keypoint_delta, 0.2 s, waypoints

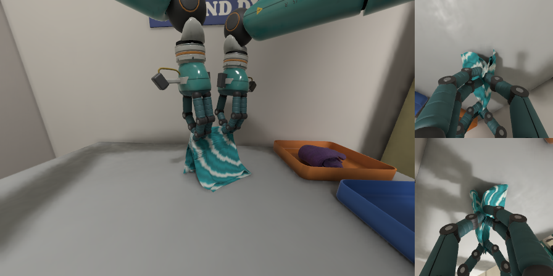R 55 85 374, -9 100 -3, 58 2 -81, 0, tips 0 -7 145, 12 6 146, -12 5 147. L -24 85 321, 6 100 7, -59 -2 81, 0, tips 0 9 145, 12 -10 146, -12 -7 147. Base. Head 6 17. Camera 207, 0 29 96, 100 0 0

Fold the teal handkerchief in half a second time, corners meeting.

R500466502497501501497501500t500515492i500489495m500486494 L500467502500500496495500504t500483492i500512495m500514494 B500500500
